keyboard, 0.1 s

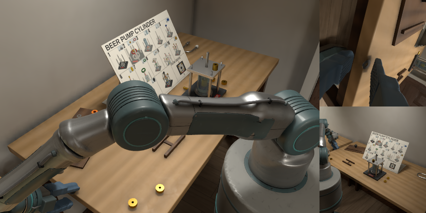R -252 681 478, 45 62 64, 35 -78 51, 34. Base. Camera 695, 0 62 78, 100 0 0

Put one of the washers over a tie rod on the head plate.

-
